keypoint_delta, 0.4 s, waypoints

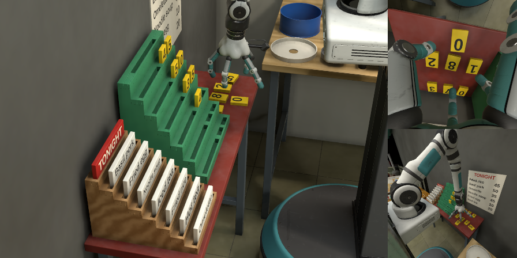R 111 1092 1846, -6 100 5, -85 -3 -53, 101, tips 0 -58 147, 112 -36 129, 34 47 147, -34 48 147, -111 -36 130. Base. Camera 1191, -1 58 82, 100 1 0

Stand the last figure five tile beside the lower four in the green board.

R484528597519457568583527510i500500500m500500500r500500500l499500499 B500500500
